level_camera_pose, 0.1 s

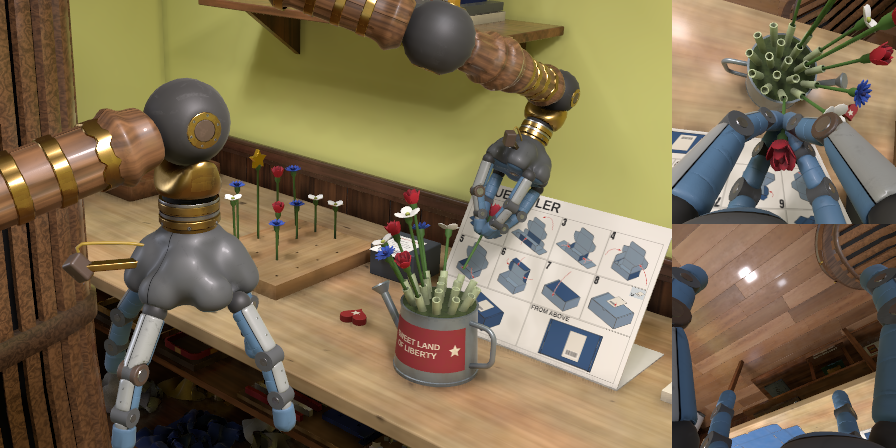R -138 489 856, 0 100 0, 49 0 87, 195, tips 0 -110 179, 109 0 179, 0 109 179, -109 0 179. L 285 569 1591, -45 82 -34, -84 -52 -14, 0, tips 0 9 179, 11 0 179, 0 -11 179, -10 0 178. Camera 816, 1 34 94, 100 -2 0
R466622464500600500549500587195t500500500i500500500m500500500r500500500 L571642648455582466416448486000t500500500i500500500m500500500r500500500

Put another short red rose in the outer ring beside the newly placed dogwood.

L571643648t499493497i494499497m499510495r510500495
